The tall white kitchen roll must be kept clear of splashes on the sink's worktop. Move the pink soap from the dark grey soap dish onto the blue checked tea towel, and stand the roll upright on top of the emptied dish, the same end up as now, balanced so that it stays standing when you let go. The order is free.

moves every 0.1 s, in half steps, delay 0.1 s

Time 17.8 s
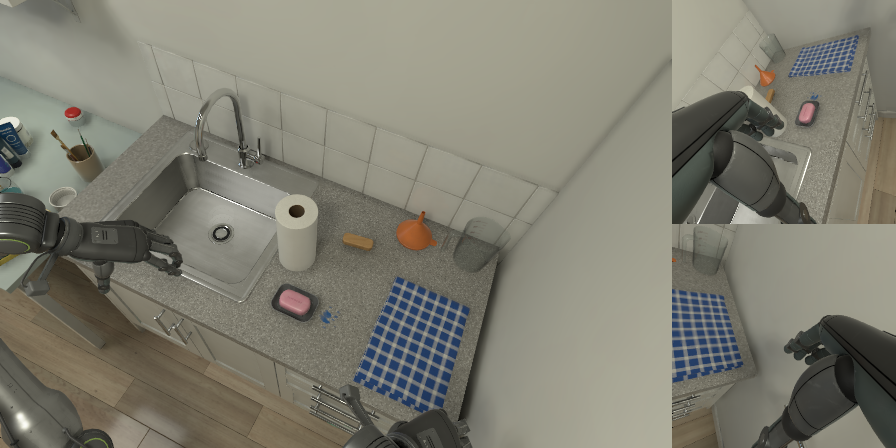C555 R545691271500600500594500533114t518487647i525624648m505625649r485625645l467623622e490699211 L418691345500600500406500467114t518513647i525376648m505376649r485375645l467377622e327691331

R497442495e498442501 L499440498e503444503
R499440496e494438501 L499440498e504442501
R497442495e496442501 L499442496e503446503
R497444495e500446502 L499444496e503448505
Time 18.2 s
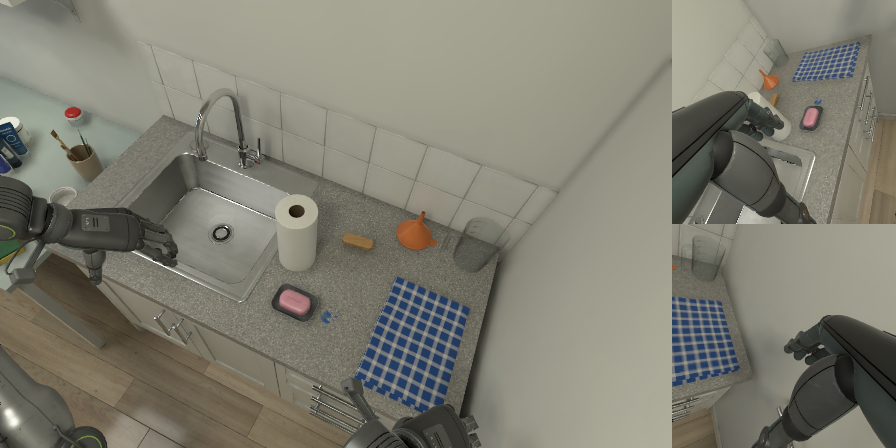C555 R545683271500600500594500533114t518487647i525624648m505625649r485625645l467623622e490689211 L418683346500600500406500467114t518513647i525376648m505376649r485375645l467377622e328681331

R497444495e498444501 L499442496e503446505
R499446498e500446502 L499444498e503446505
R499442498e493438503 L499440498e504444501
R497442497e496442501 L497442497e503446503
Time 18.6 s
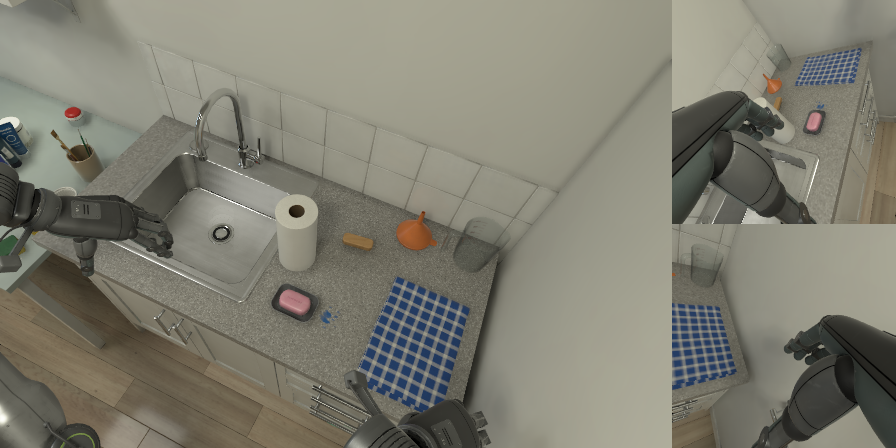C555 R545672271500600500594500533114t518487647i525624648m505625649r485625645l467623622e490680211 L418672346500600500406500467114t518513647i525376648m505376649r485375645l467377622e328672331

R497442495e498444501 L497442497e503446503
R497446495e501448502 L497444495e503448507
R499444496e498444501 L499442496e503446505
R499442496e494438501 L499440496e504442501
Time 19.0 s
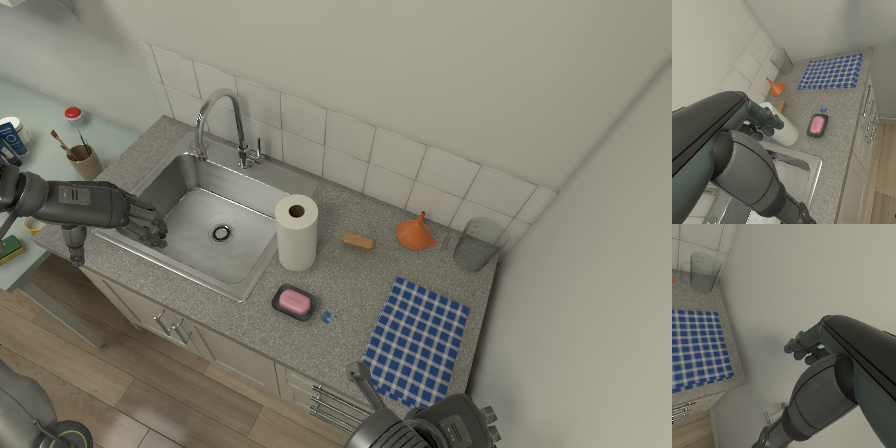C555 R545664271500600500594500533114t518487647i525624648m505625649r485625645l467623622e490671211 L417664346500600500406500467114t518513647i525376648m505376649r485375645l467377622e327663331

R497440495e494438501 L499440498e504444501
R495442495e498444501 L497444497e503446505
R497444495e498444501 L499442496e503446505
R499444496e498442501 L499442496e503444503
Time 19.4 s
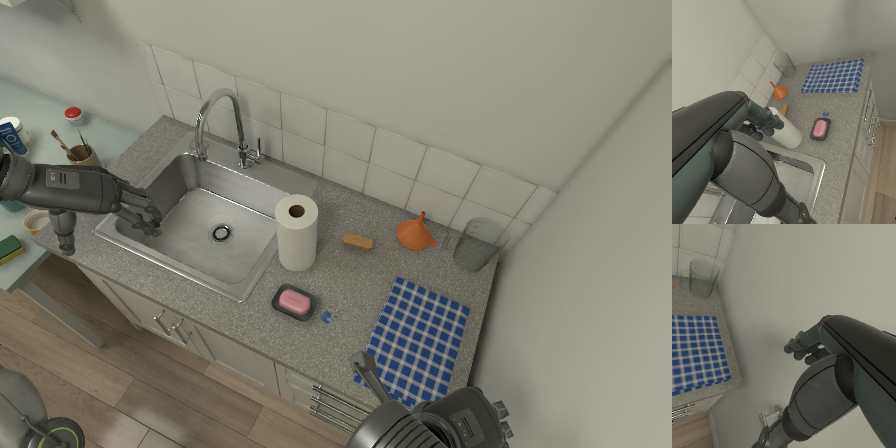C555 R545654271500600500594500533114t518487647i525624648m505625649r485625645l467623622e490661211 L417654346500600500406500467114t518513647i525376648m505376649r485375645l467377622e327654331

R499442496e496440501 L499440496e504442501
R497440495e496440501 L499440496e503444503
R495442495e498442501 L497442495e503446505
R497444495e498444501 L497442497e503446505
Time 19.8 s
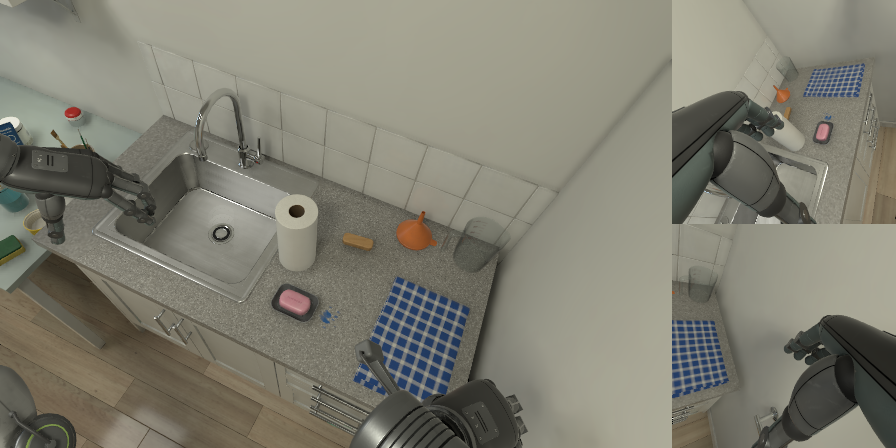C555 R545646271500600500594500533114t518487647i525624648m505625649r485625645l467623622e490652211 L418646345500600500406500467114t518513647i525376648m505376649r485375645l467377622e327644331

R497446495e500448502 L499446498e503448507
R499446496e498444501 L499444498e503446505
R497444495e498444501 L499444496e503446505
R497444495e495442503 L497440495e503444503
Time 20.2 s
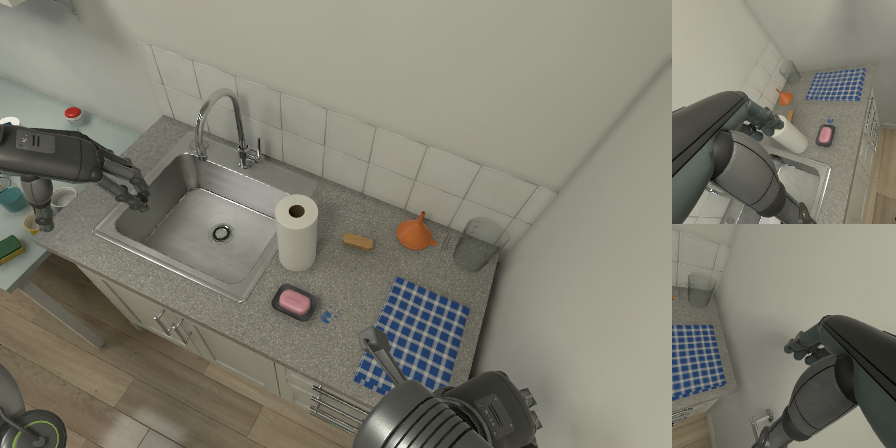C555 R545636271500600500594500533114t518487647i525624648m505625649r485625645l467623622e490643211 L418637346500600500406500467114t518513647i525376648m505376649r485375645l467377622e327636331

R495442495e495442503 L497442495e503444503
R497444495e495442503 L497442495e503446503
R497444495e495442503 L499444498e503446503
R497448495e500448502 L499446498e503448505
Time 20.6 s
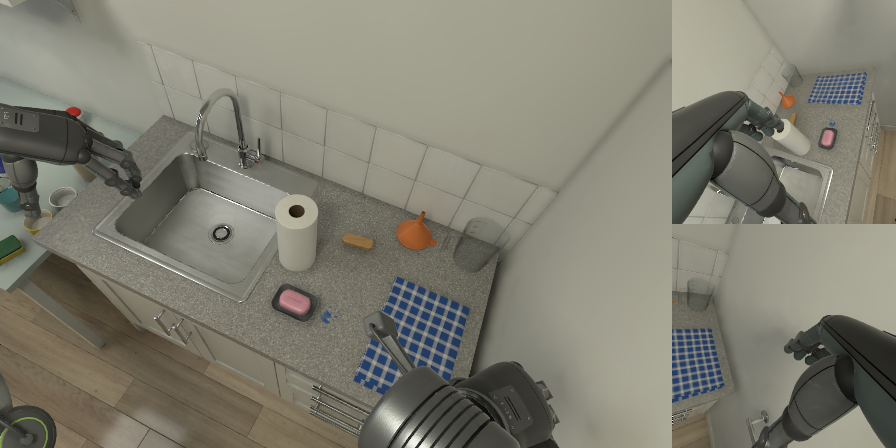C555 R545626271500600500594500533114t518487647i525624648m505625649r485625645l467623622e490634211 L417626345500600500406500467114t518513647i525376648m505376649r485375645l467377622e327626331

R497452495e505456503 L499452498e504454511
R497460495e511468505 L499458496e502462517
R497468495e509474504 L499468496e503470515
R497478495e503480503 L499476496e504480511
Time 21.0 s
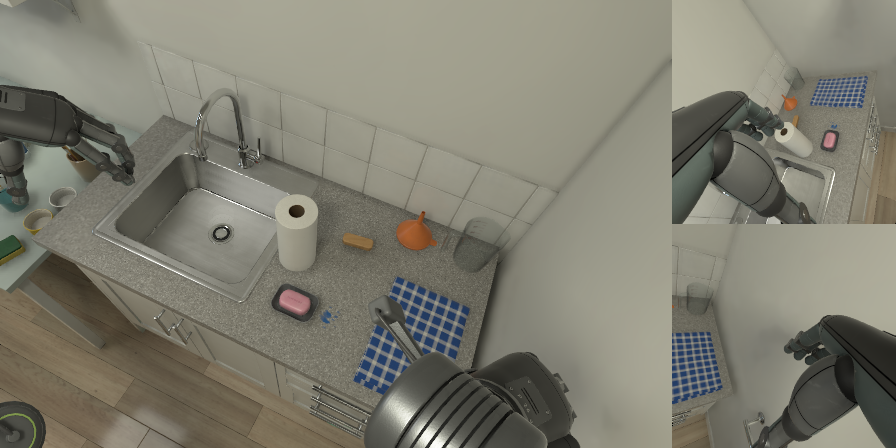C555 R545619271500600500594500533114t518487647i525624648m505625649r485625645l467623622e491627212 L418619346500600500406500467114t518513647i525376648m505376649r485375645l467377622e327618332

hold
R497492495
R497496495
hold
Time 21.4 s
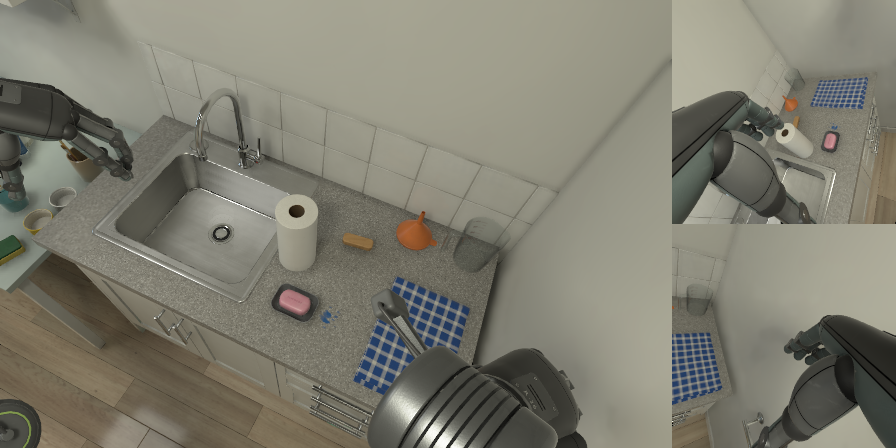C555 R545617271500600500594500533114t518487647i525624648m505625649r485625645l467623622e492625212 L418617346500600500406500467114t518513647i525376648m505376649r485375645l467377622e327616333

hold
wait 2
Li501500500m501500500r500515501l500504502
Li502500500r500546492l503532508
Li503500500m502500500r502572461l507566492
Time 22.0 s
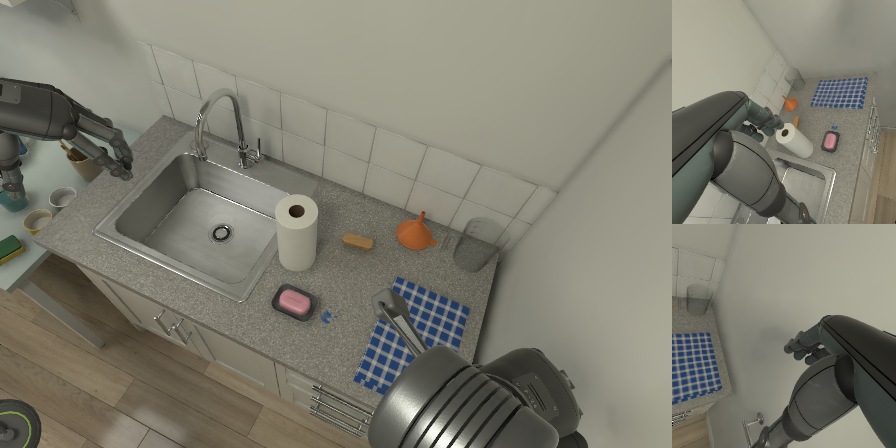C555 R545617271500600500594500533114t518487647i525624648m505625649r485625645l467623622e492625212 L418617346500600500406500467114t518513647i526376648m505376649r485383646l467380624e327616333

Lm502500500r503560441l509571458
Lr503530448l505544445
Ll501510460
Ll500499482
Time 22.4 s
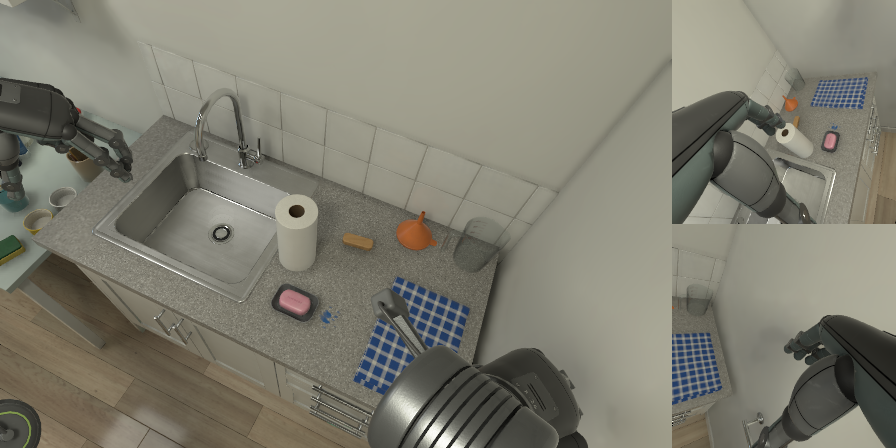C555 R545617271500600500594500533114t518487647i525624648m505625649r485625645l467623622e492625212 L418617346500600500406500467114t518513647i528376648m507376649r488453587l475456582e327616333

Lr500500497l500499495
Lr500500495l501500496
L498500500r500499496
L501502502500502500500r500500497
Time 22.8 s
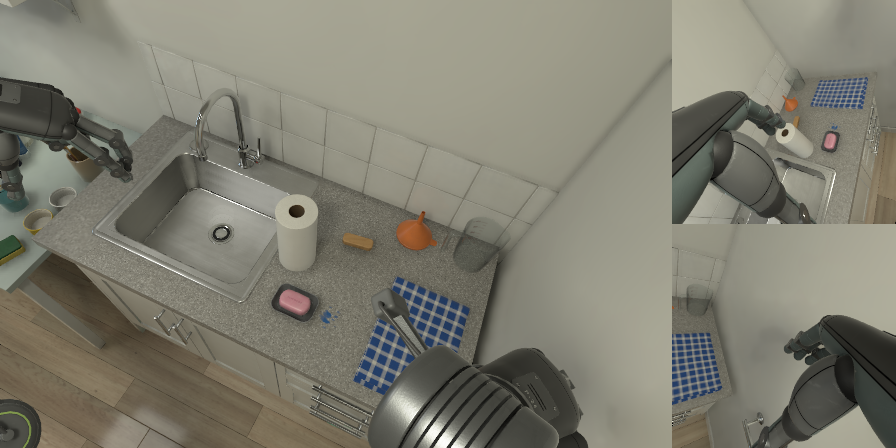C555 R545617271500600500594500533114t518487647i525624648m505625649r485625645l467623622e492625212 L418617346500600500406500467114t518513647i528376648m507376649r488453581l475454572e327616333

L504508507r500500499
L509512513501504502500
L512518519501504502500
L515524524501506502500
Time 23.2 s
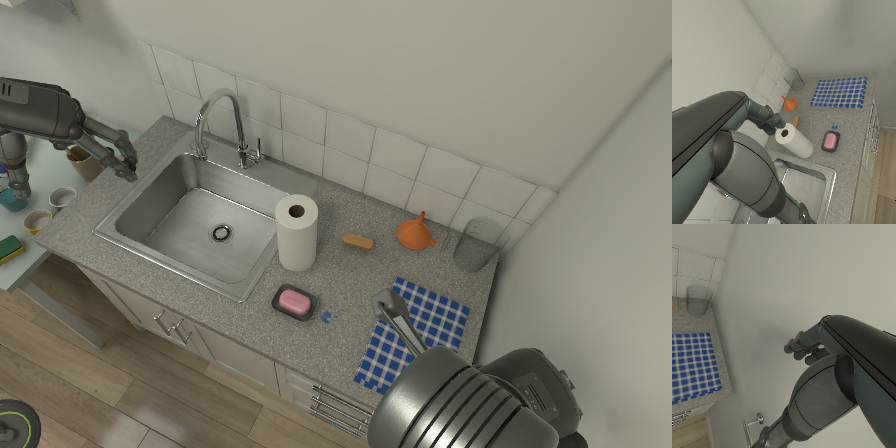C555 R545617271500600500594500533114t518487647i525624648m505625649r485625645l467623622e492625212 L418618347500600500405500468114t518513647i528376648m507376649r488452579l475454571e328617335

L518528527501508502500
L522534530501508502500
L527540535503510503500
L530544536503510503500
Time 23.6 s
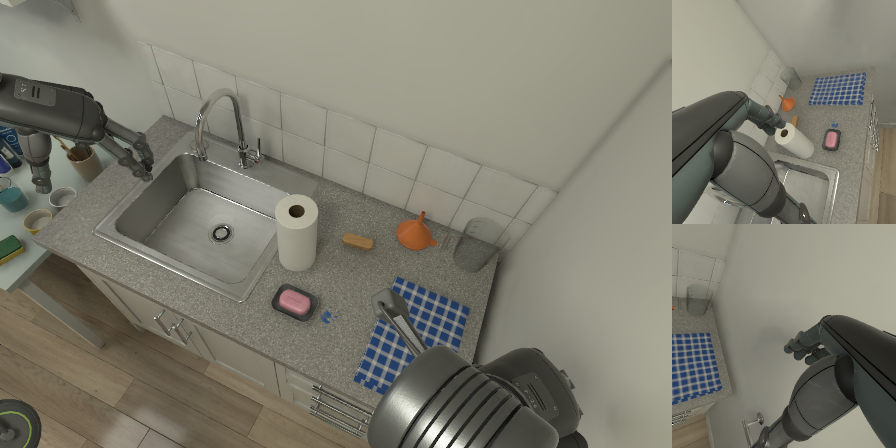C555 R545617272500600500594500533114t518487647i525624648m505625649r485625645l467623622e492625212 L422624353498600501404498472114t518513647i528376648m507376649r488452579l475454571e331620340

L532550538503512503500
L536556539503512503500
L539562542503514503500
L541566543503514503500
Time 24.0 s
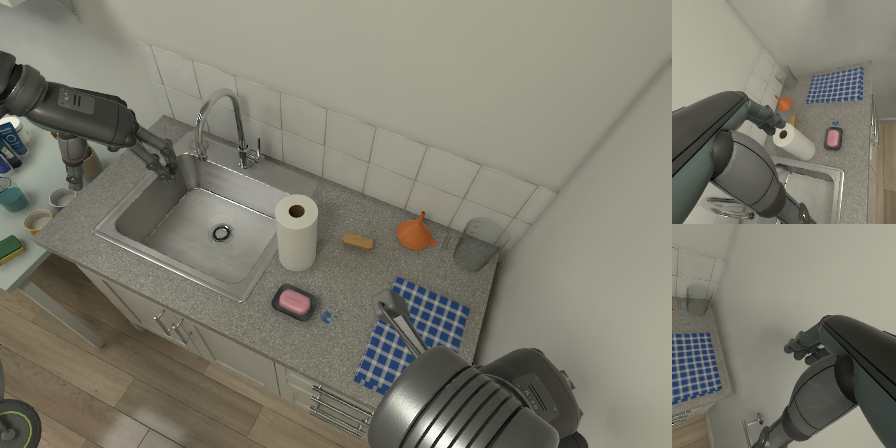C555 R545617271500600500594500533114t518487647i525624648m505625649r485625645l467623622e492625212 L427631359496600502403497478114t518513647i528376648m507376649r488452579l475454571e336626349

L546572542503514503500
L548576540503516503500
L550582539503516503500
L551586535503518503500e550568551
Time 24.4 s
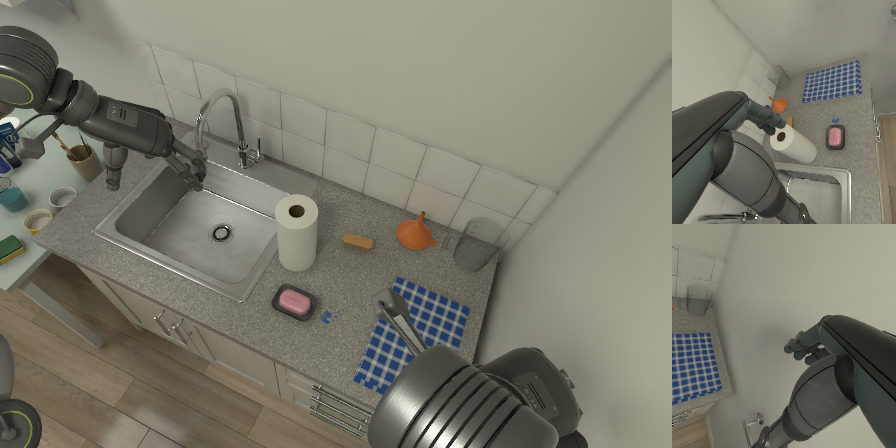C555 R545617272500600500594500533114t518487647i525624648m505625649r485625645l467623622e492625212 L435645368494600504401495487114t518513647i528376648m507376649r488452579l475454571e343636359

L554590531503518503500e552574549
L555594529503518503500e551576545
L558596526504518501500e556588548
L558600522504518501500e559596545
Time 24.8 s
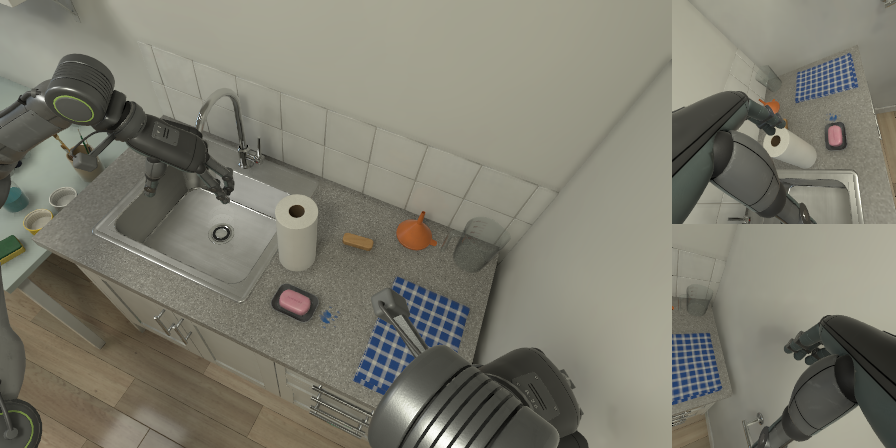C555 R545616271500600500594500533114t518487647i525624648m505625649r485625645l467623622e492625212 L445660374493600506400493497114t518513647i528376648m507376649r488452579l475454571e351648367

L560600516504518499500e560600541
L559602512502518499500
L558602506502518499500
L558602499502518499500
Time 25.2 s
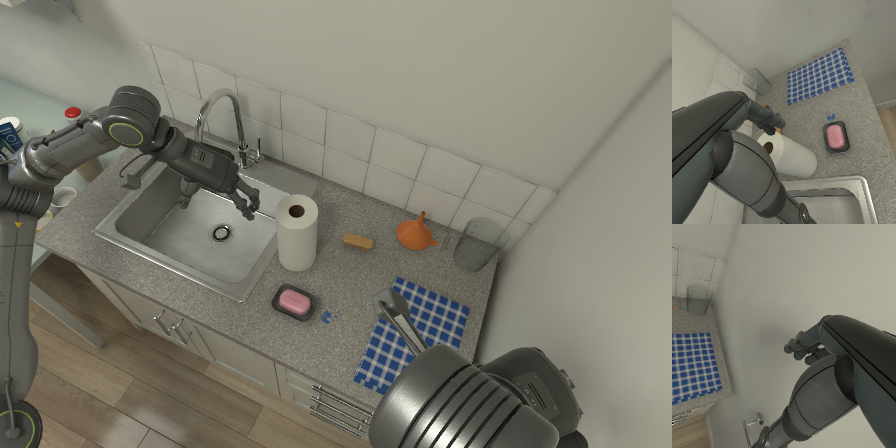C555 R545617272500600500594500533114t518487647i525624648m505625649r485625645l467623622e492625212 L455677378493599508401493508114t518513647i528376648m507376649r488452579l475454571e360662374

L559600495505518497500
L558600491505518497500
L557598487503518497500
L554594482503518497500
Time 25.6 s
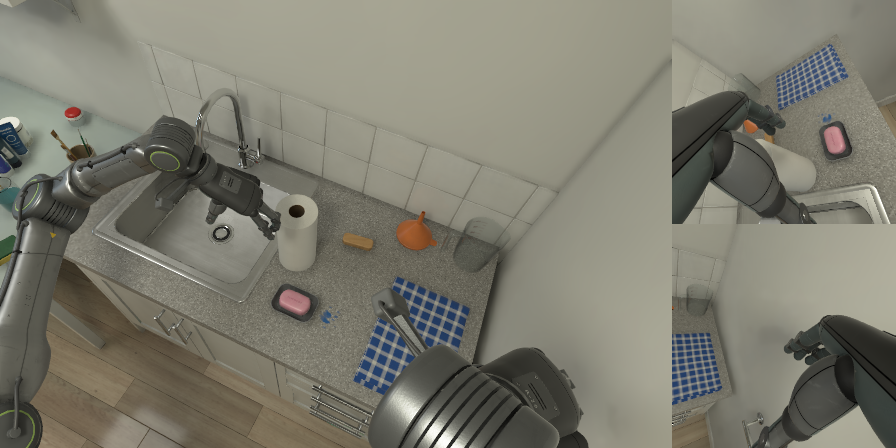C555 R545617272500600500594500533114t518487647i525624648m505625649r485625645l467623622e492625212 L464692378495599510402493517114t518513647i528376648m507376649r488452579l475454571e369678378

L552590480501516496500
L549586475503516497500
L548582472501514496500
L544578469501514494500
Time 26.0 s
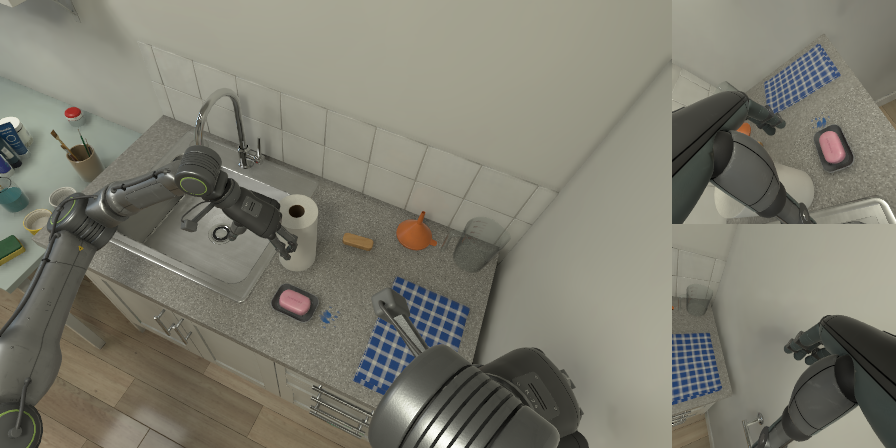C555 R545617272500600500594500533114t518487647i525624648m505625649r485625645l467623622e492625212 L473708376497599511404494526114t518513647i528376648m507376649r488452579l475454571e378694378

L542574469501512494500
L538568470501512494500
L536562470503510497500
L532556469501510496500
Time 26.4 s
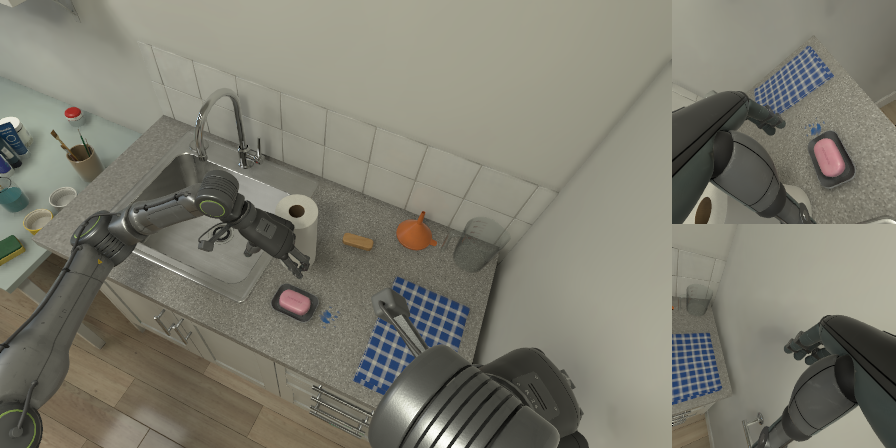C555 R545617271500600500594500533114t518487647i525624648m505625649r485625645l467623622e492625212 L482722371501599512406497534114t518513647i528376648m507376649r488452579l475454571e385708376

L530552468501510496500
L526546469501508496500
L523540473501508496500
L518534476501506496500
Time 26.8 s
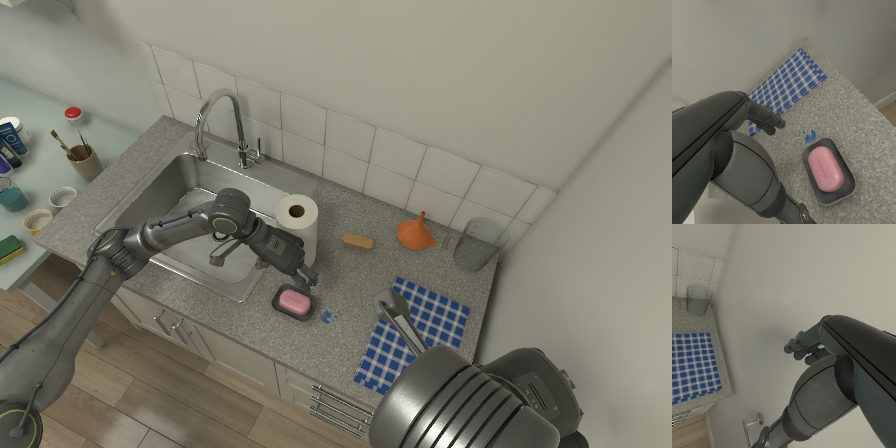C555 R545617271500600500594500533114t518487647i525624648m505625649r485625645l467623622e492625212 L487731366503599512408498539114t518513647i528376648m507376649r488452579l475454571e390718373

L515528479
L512522482500504498500
L510514486
L507510489
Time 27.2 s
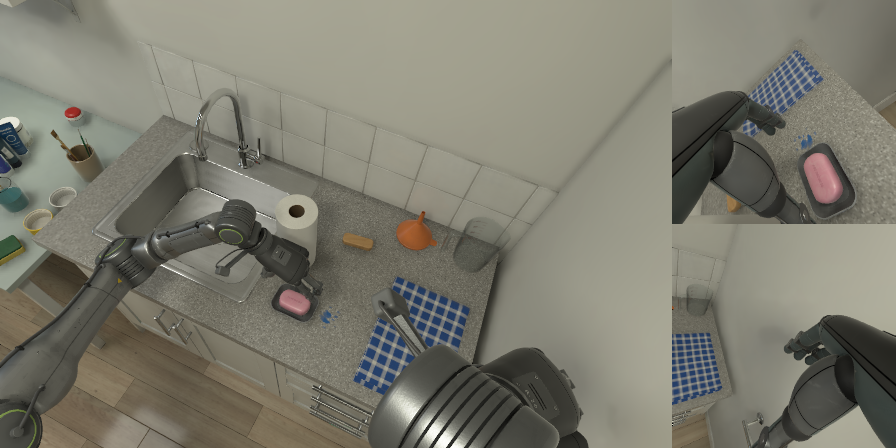C555 R545617272500600500594500533114t518487647i525624648m505625649r485625645l467623622e492625212 L490736363505599512409499541114t518513647i528376648m507376649r488452579l475454571e393724371

hold
L499500494
hold
hold
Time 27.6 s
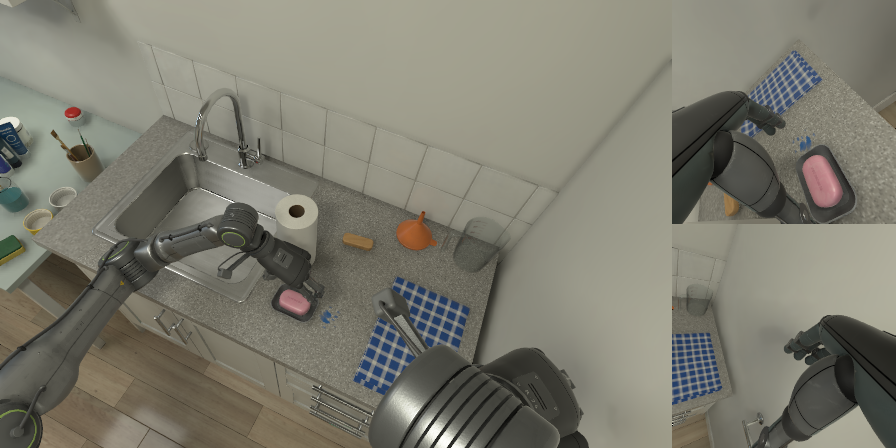C555 R545617272500600500594500533114t518487647i525624648m505625649r485625645l467623622e492625212 L491737363505599512409500542114t518513647i528376648m507376649r488452579l475454571e394726370

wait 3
L499496496
L497494495
hold
L497494495
hold
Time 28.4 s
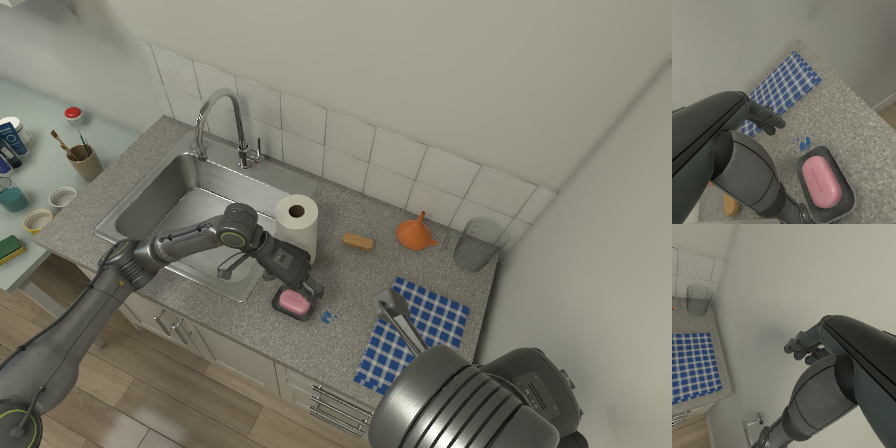C555 R545617271500600500594500533114t518487647i525624648m505625649r485625645l467623622e492625212 L491737362505599512409500542114t518513647i528376648m507376649r488452579l475454571e394726370

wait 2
L500518500500502498500t500497501i500505501m500503500
L503538503t500494501i500509501m500506500
L505556505t500491501i500511500m500509500
L507562506t500490500i500510500m500511500
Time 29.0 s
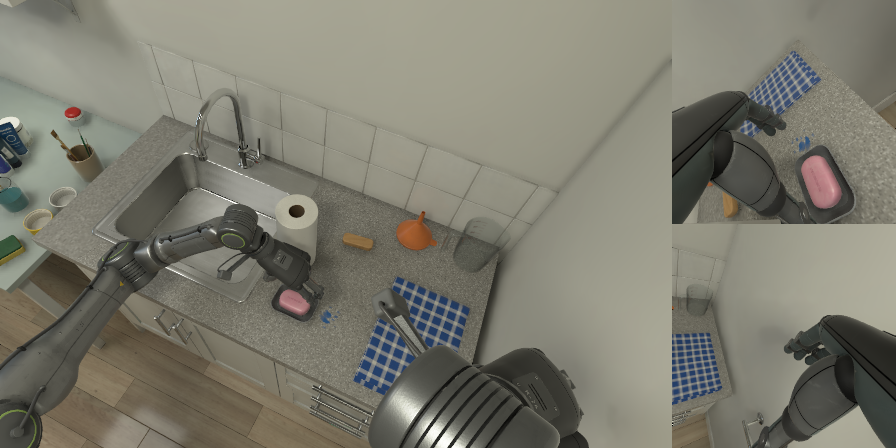C555 R545617271500600500594500533114t518487647i525624648m505625649r485625645l467623622e492625212 L491739362506599512409500542113t518510648i528381649m507378649r488452579l475454571e393727369

L504564507t500490500i500510500m500511500
L505564505500502500500t500490500i500505500m500510500
L505562505t500495500i500504500m500505500
L505556505t500499500i500499500m500501500
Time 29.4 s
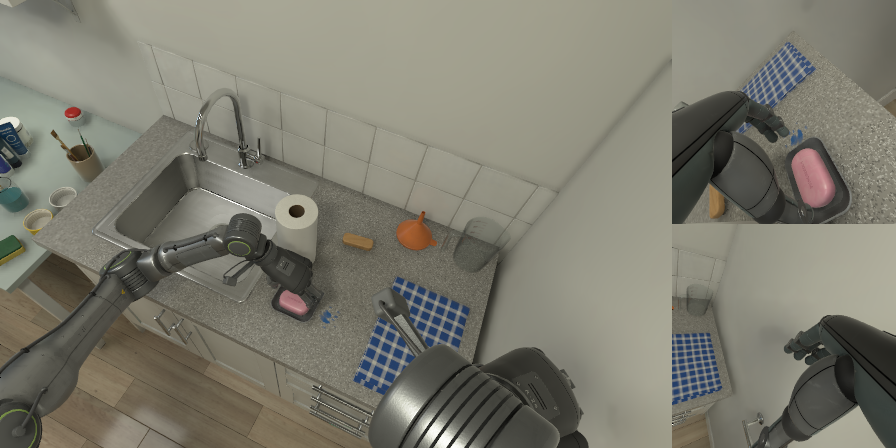C555 R545617272500600500594500533114t518487647i525624648m505625649r485625645l467623622e492625212 L492750364506599512410500543087t518498648i528394649m507392649r488452579l475454571e392734366

L503538503t500494500i500504500m500503500r500500498l500500499
Lt500499500i500501500m500501500r500500499l500500501
Lt500496500m500502500l499500500
Lt500501500r500500501l500500501
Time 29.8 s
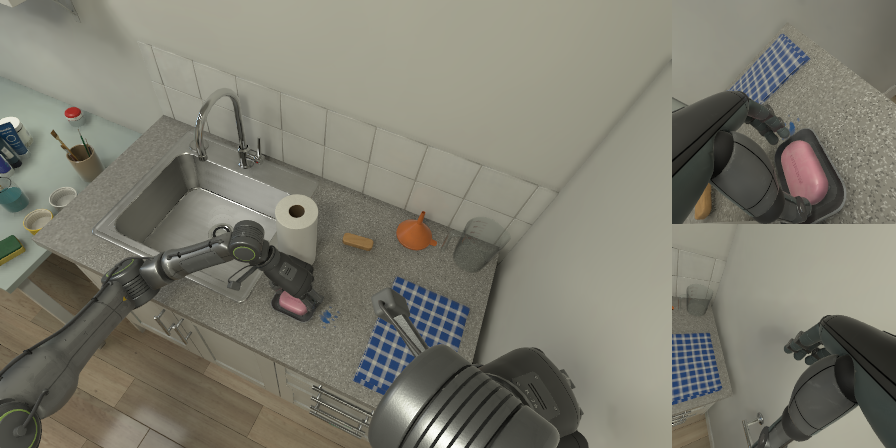C555 R545617272500600500594500533114t518487647i525624648m505625649r485625645l467623622e492625212 L493758365506599512410500543079t518492648i528396649m507395649r488452578l475454570e392739364

hold
hold
L499512498
L499524498
L499532498
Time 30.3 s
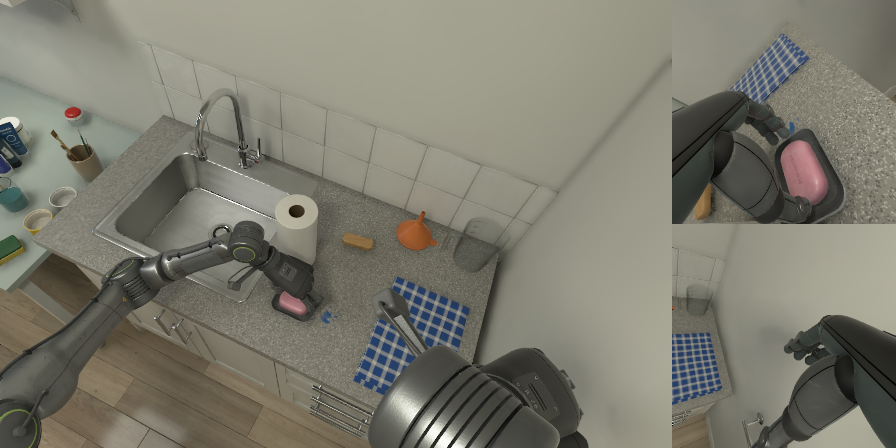C555 R545617271500600500594500533114t518487647i525624648m505625649r485625645l467623622e492625212 L493758365506599512410500543080t518493648i528395649m507395649r488452579l475454571e392739364

L499530498
L499526498
L499524496
L499516498t500499500
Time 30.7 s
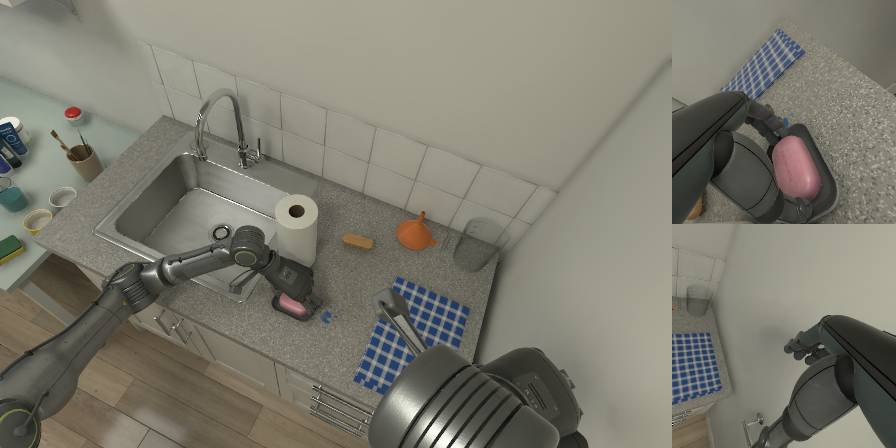C555 R545617271500600500594500533114t518487647i525624648m505625649r485625645l467623622e492625212 L493764365506599512410500543082t518495648i528395649m507395649r488452579l475454571e391742362

L499508498t500498500
Lt500498500
hold
hold
L498506500t501494500i500502500m500502500r500500499l500500499
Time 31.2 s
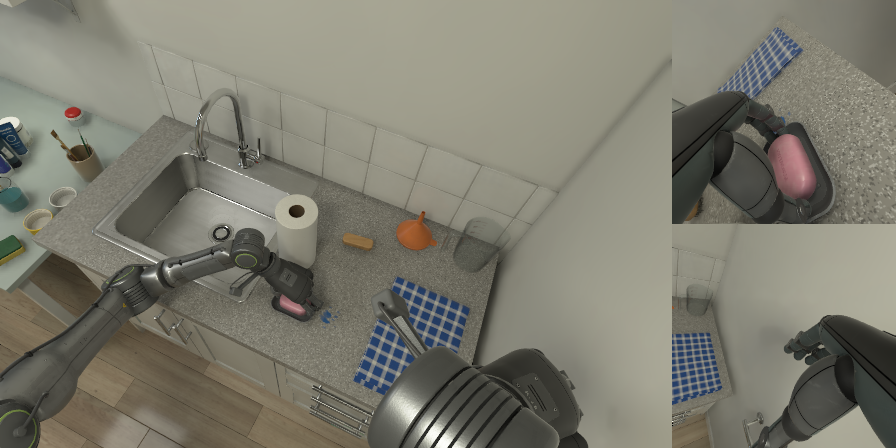C555 R545617271500600500594500533114t518487647i525624648m505625649r485625645l467623622e492625212 L493765365506599512410500543083t517495648i528395649m507395649r488452579l475454571e391743361

L498510500t501489500i500505500m500505500r500500497l501500497
Lt501485500i500507500m500507499r500500496
L499506498l501499497
L498488500r500500496l501499497
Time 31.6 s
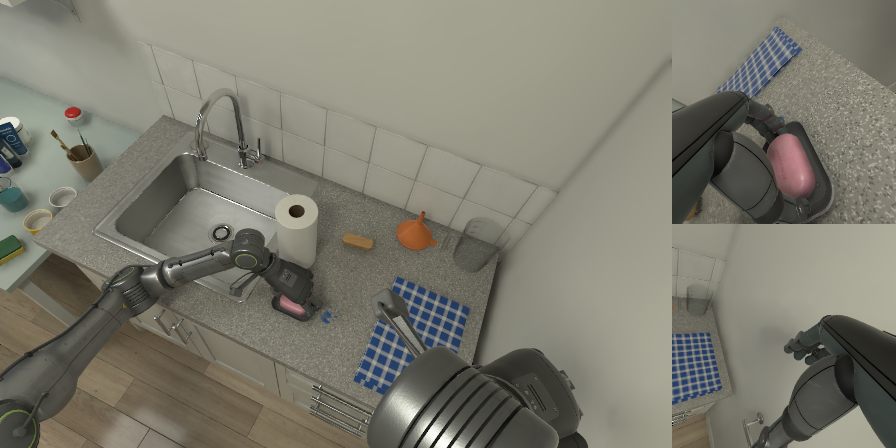C555 R545616271500600500594500533114t518487647i525624648m505625649r485625645l467623622e492625212 L493766365506599512410500543080t517494648i528396649m507395649r489453576l475453569e391744361

L498466500l501499497
L498438500500498500500
L503416495500496500500i499506500m500506500r500499497l500500497
L526414484500492500500
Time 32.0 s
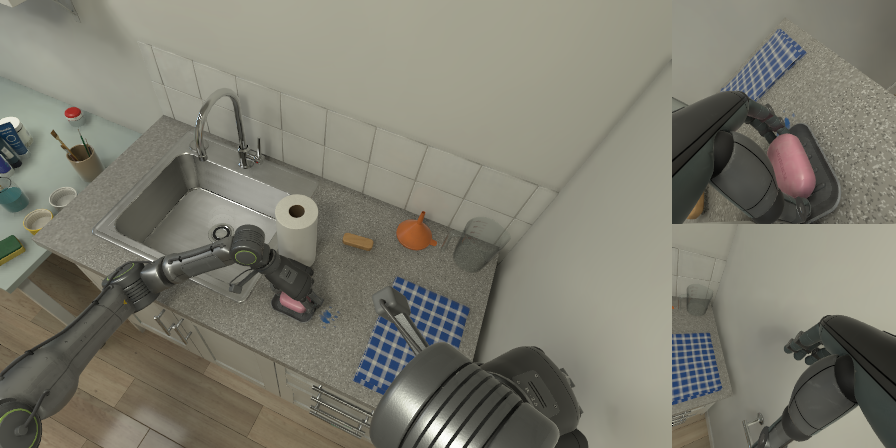C555 R546617272500600500594500533114t518487647i525624648m505625649r485625645l467623622e492625212 L493761365506599512410500543080t518493648i529396649m507396649r489453572l475452565e392741362

L558426473502488500500r500499497l500500497
L594454461502484500500r499499497
L614478453500484500500
L625492450500484500500r499499498l500499499
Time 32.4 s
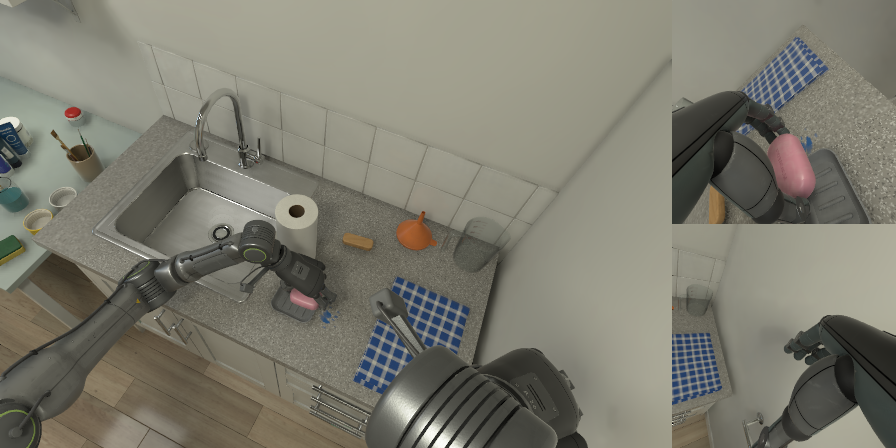C555 R545616271500600500594500533114t518487647i525624648m505625649r485625645l467623622e492625212 L503750361505599513407500536080t518493648i528396649m507395649r488451569l475452562e403738362

L627498450500484500500
L629498451502484499500
L629500452502484499500r500498499l500499499
L630502455502484499500
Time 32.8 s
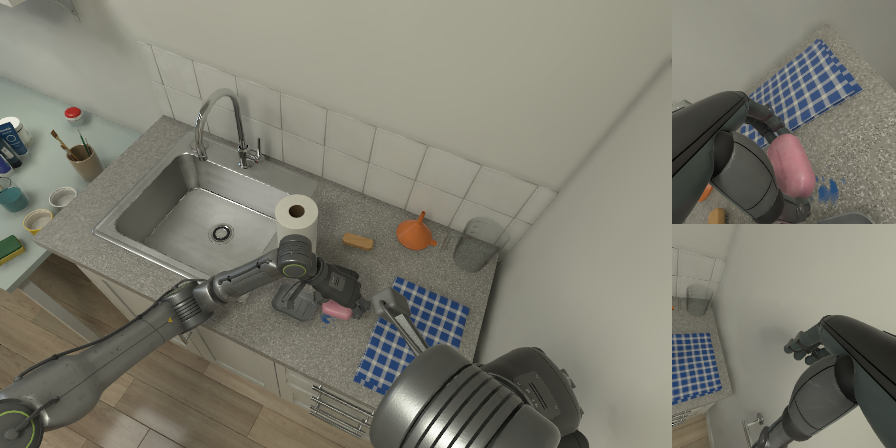C555 R545617272500600500594500533114t518487647i525624648m505625649r485625645l467623622e492625212 L524750354503599512404500528080t518493648i528396649m507395649r488451567l474451561e426742350

L631504457502484499500
L631506457502484499500
L631508457502484499500
L630510457502484499500
